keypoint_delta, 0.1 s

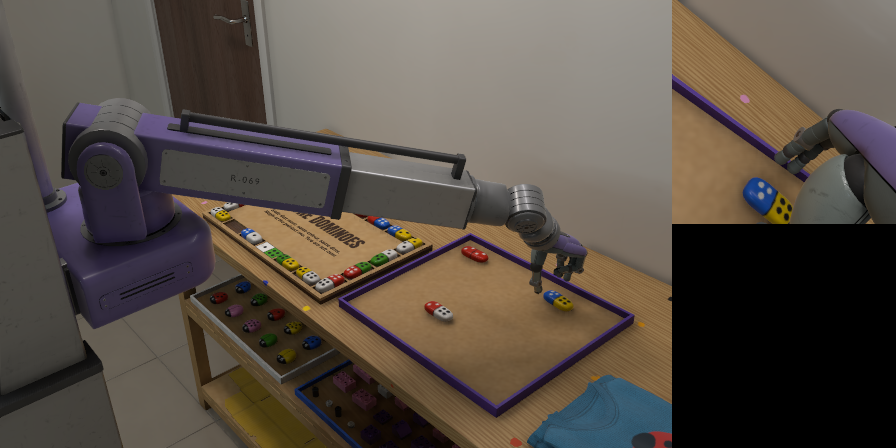R 358 823 1201, -1 100 1, 82 0 58, 55, tips 15 13 122, 24 82 123, 7 83 123, -8 31 78, -18 32 70. Base. Camera 883, -3 49 87, 100 6 0

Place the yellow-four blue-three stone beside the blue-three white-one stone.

R514503495495499498508500495t500500500i500500500m500500500r500500499l500500501
